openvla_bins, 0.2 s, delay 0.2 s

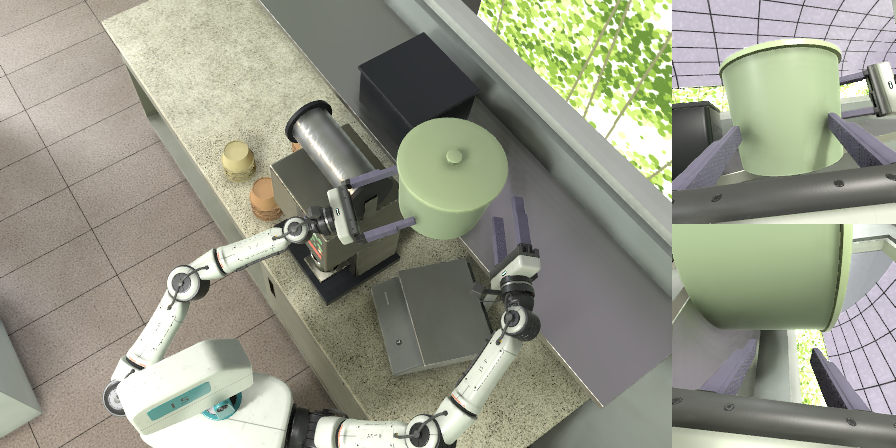R 377 -25 1407, 3 -86 50, 25 -48 -84, 80. L 153 -66 1475, 94 -31 -15, 22 87 -45, 128. Camera 2799, 1 -46 -89

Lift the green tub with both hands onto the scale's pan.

121 114 139 129 133 126 159 128 128 128 128 128 128 255
